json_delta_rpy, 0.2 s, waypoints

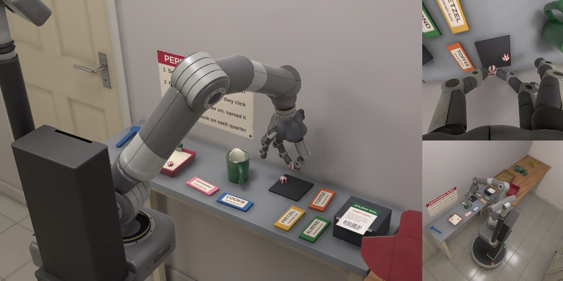R 556 -231 109, 17 -6 -98, 30 95 0, 16, tips 0 -22 176, 30 95 176, 0 18 178, -30 100 175. Camera -762 -854 1049, 71 49 -51, 55 -84 -5

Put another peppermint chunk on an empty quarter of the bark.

{"arm": {"position": {"x": -14.1, "y": 12.0, "z": 18.9}, "rotation": {"roll": 0.5, "pitch": 0.2, "yaw": -9.0}, "grip": 0.01, "thumb": {"thumb_x": 0.0, "thumb_y": 6.7, "thumb_z": -2.1}, "index": {"index_x": 0.0, "index_y": -0.7, "index_z": 0.3}, "middle": {"middle_x": 0.0, "middle_y": -10.4, "middle_z": -3.7}, "ring": {"ring_x": 0.0, "ring_y": -0.1, "ring_z": 0.1}}}
